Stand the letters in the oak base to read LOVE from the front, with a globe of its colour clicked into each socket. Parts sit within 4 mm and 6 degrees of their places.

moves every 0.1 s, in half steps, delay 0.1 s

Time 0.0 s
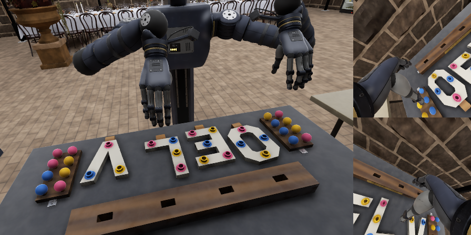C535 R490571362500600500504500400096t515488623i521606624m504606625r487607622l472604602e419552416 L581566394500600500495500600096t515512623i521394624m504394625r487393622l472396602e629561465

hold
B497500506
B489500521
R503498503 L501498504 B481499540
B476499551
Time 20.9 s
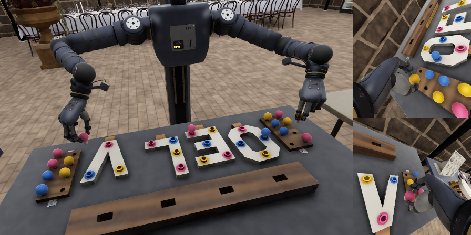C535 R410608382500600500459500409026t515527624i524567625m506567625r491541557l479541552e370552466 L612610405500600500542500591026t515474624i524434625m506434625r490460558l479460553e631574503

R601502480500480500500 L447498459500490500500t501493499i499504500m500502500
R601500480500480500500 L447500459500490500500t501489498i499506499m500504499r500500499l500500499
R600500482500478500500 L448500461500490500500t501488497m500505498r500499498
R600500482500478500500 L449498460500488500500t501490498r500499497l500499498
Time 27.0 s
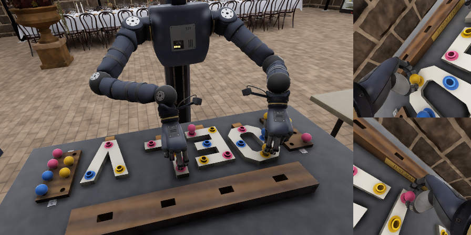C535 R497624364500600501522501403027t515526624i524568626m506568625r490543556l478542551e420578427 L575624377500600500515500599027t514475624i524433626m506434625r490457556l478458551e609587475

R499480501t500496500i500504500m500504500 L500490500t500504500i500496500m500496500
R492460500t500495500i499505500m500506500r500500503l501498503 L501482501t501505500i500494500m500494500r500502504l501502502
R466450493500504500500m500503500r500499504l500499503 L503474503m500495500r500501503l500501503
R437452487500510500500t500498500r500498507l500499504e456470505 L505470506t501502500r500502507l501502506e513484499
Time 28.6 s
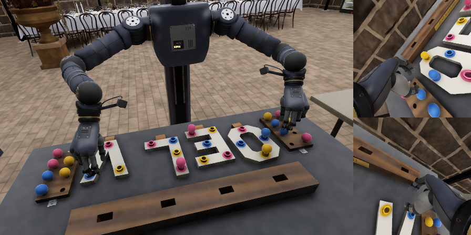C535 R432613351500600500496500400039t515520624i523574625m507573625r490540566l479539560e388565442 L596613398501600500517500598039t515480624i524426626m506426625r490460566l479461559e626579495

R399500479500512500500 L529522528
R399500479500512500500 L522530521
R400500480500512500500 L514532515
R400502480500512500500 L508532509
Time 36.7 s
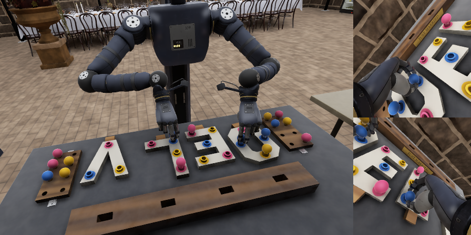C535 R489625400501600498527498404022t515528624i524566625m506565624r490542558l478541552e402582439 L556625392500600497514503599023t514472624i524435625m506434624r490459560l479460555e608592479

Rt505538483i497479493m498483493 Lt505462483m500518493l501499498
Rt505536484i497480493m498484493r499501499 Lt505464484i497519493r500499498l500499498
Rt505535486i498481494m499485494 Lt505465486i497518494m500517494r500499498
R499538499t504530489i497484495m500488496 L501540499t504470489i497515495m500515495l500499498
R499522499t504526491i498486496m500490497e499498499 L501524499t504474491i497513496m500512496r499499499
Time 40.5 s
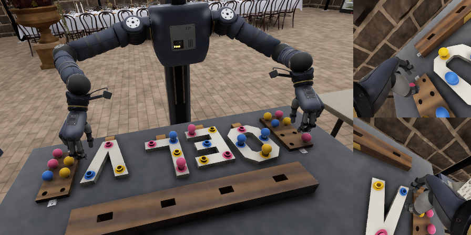C535 R415613367500600500489500401039t514520624i524574626m506574625r490540566l479539559e374558459 L607613394500600500489500599039t515480624i524426626m507426625r490460566l478461560e625579494

R418520461500512500500 L548512502500494500500
R442538472500508500500e506506492 L531520501500494500500e505496509
R467552484499504501500 L518524499
R487550495499502501500 L508520500
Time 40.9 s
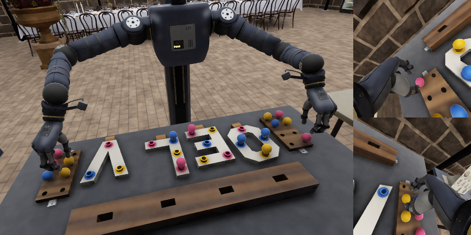C535 R398618359500600500481500402039t514520624i524574626m506574625r490540566l479539559e375558458 L618616394500600500483500599039t515480624i524426626m507426625r490460566l478461560e627578497

R497540500 L501514501
R500524500 L500508500
R500514500 L500506500
hold
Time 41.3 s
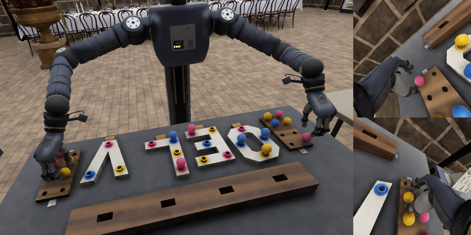C535 R396626358500600500480500402039t514520624i524574626m506574625r490540566l479539559e376561457 L619619394500600500483500599039t515480624i524426626m507426625r490460566l478461560e627579497

R501502501
hold
hold
L499512499499498499500
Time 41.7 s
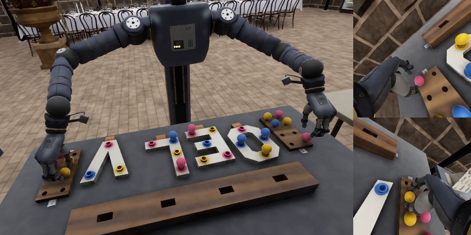C535 R396628358500600500480500402039t514520624i524574626m506574625r490540566l479539559e376561457 L619620394500600500483500599039t515480624i524426626m507426625r490460566l478461560e627579497

L499526499
L499532501
L500530500
L500522500
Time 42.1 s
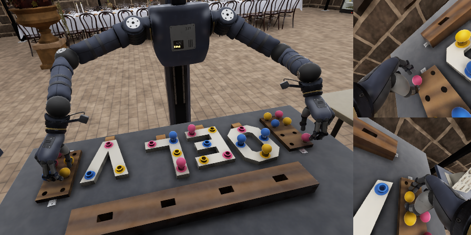C535 R396628358500600500480500402039t514520624i524574626m506574625r490540566l479539559e376561457 L619624394501600499482501598039t515480624i524426626m507426625r490460566l478461560e626581498

L500510500
L500504500
hold
hold
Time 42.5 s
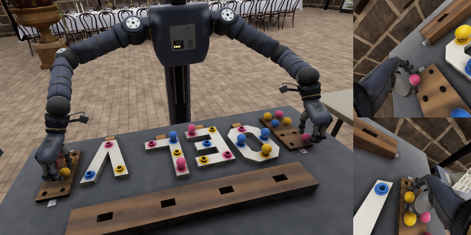C535 R396627358500600500480500402039t514520624i524574626m506574625r490540566l479539559e376561457 L619627394501600499482501598039t515480624i524426626m507426625r490460566l478461560e625582498

hold
R500502500t501505500i500494500m500496501 L501500501501500501500t500495500i500505500m500505500
R500504500 L501502501
Ri500494500m500496500 Lt500495500i500505500m500505500
R501500501501502499500t500499500i500499500m500499500 Lt499500500i500501500m500501500
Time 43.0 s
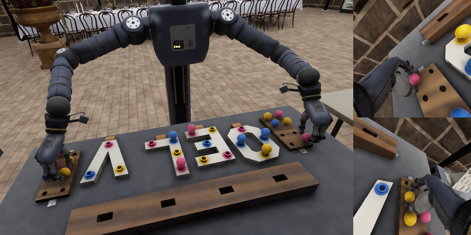C535 R396628358500600500480500402032t515523624i524570626m506571626r490540566l479539559e376562457 L619628394500600500482500598032t515477624i524430626m507429625r490460566l478461560e625582498

Rt501510498i499494498m500495498r500500499l500500499 Lt500491498i500505499m499505498r500499499l501499499
R500494500500500500500t502522493i498488496m500489496r500500497l500500498 L500496500t502480494i499511497m499510496r500500497l501499497
R500478500t503531489i498484495m500485494l500500497 L500486500t503472490i498515496m499514495
R500458500t503528490m500488495r500500497 L500474500t502475492i498513496m500512496r500500497l501500497
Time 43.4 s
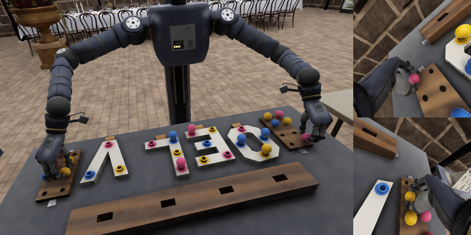C535 R396628359500600500479500402026t515526624i524567625m506568625r490540566l479539559e376562457 L619628394500600500482500598026t515474624i524432625m506432625r490460566l479461559e625582498

R504432502500496500500t502523492i498486496m500490496r500500497l501501497 L500460500t502477492r500500497l501500498
R513416505500492500500t501514496i499490498m500494498r500500497 L499448501500502500500t501482495i499511497m500509497l500500498
R543430512500490500500t500512497i499493499m500495499r500500497l501501498 L493436504t501489498i499506499m500505499r500500497l500500498
R577456519500488500500t500509498i499494499m500496499r500500497l500500498 L481434506500504500500t500491498i499505499m500504499l500500498
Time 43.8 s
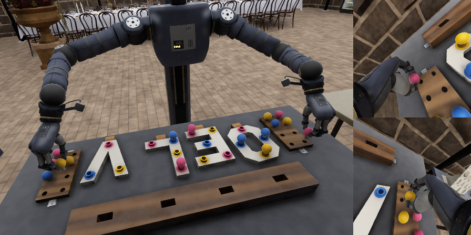C535 R397614359500600500482500402024t516528624i524567625m506566624r490540561l479540555e374557459 L619620394500600500482500598024t515472624i524433625m506433625r490460561l479460555e627579497

R595480524500488500500t500507499i499495499m500497500l500500498 L461452514t500493498i499504499m500503499r500499497l500499498
R599494525500488500500t501506499m500497499r500501498l500500498 L440472520500504500500t500495499i500503499m500502499l500499498
R601500524500486500500m500498499l500501498e515510478 L430488524t500497499i500502499
R601500524500486500500t501506499i499496499r499501499e521510470 L428496525500504500500t500495499i500503499r500498499
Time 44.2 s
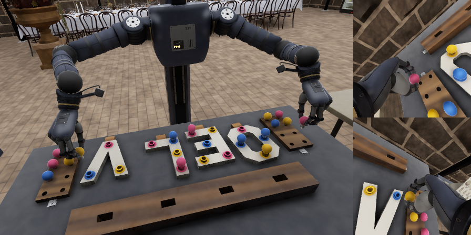C535 R417608364500600500491500400025t515526624i524567626m506567625r491540558l479540553e376558457 L610609397500600500485500599026t515473624i524433625m506433625r490459558l478460553e628577497

R602500526501488499500t500503499i499497499m500499500r499501499 L428500525t501491498i499505499m500504499l500499500
R601500527501488499500t500502499i499498499m501500500r499501501l500500501 L428500525501504501500t501487497i499507499m500505499e496506496
R599500525500488500500l500500502 L427500527501504501500t501485496i499508498m500507498r500499499l500499499
R599500525500488500500t501506499i500497499m500499499 L427500527500504500500t501485496
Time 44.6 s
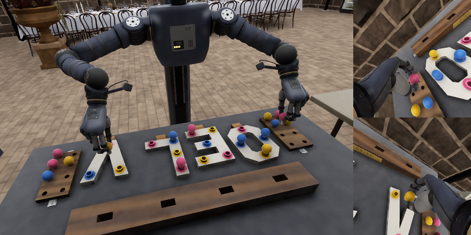C535 R439608369500600500501500400027t515525624i524567625m506567625r490541557l479541552e381561450 L594608403500600500488500599025t515473624i524433625m506433625r490458557l478459552e627578497

R601500524500486500500t501510498i499495499m499497499 L427500524500504500500t501491498i499505499m500504499r500499498
R602500526500486500500t502514497i499493498m499495498r500501499l500500499 L427500524500504500500
R601502527501488499500i499492498m500494498r500501498l500501498 L428502525500504500500t501493499i499504499m500503499
R599500525501488499500t501512497 L430504524501504501500t500494499r499500500
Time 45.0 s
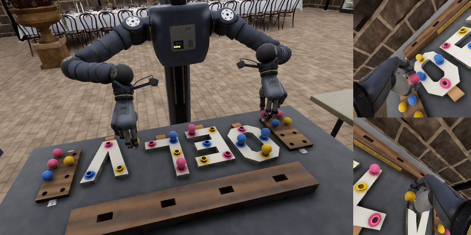C535 R462608374500600500511500401025t515527624i524567625m506567624r490542559l478541553e390567441 L578608409501600499490501600025t515473624i524433625m506433625r490457556l478458551e624582495

R599500525500488500500r500501498e564516457 L437514523501504501500t500495499i500504499m500502499r500501501l501500501
R598504524500488500500t501511498m500495499e564512460 L448526518t500495499i500503499r500501502l501501501
R588518522500488500500t501510498i499493499m500496499 L470534511500502500500t500496499i500502500r500501502l501501502
R570532517500490500500i499494499 L486534505r500501502l500501502
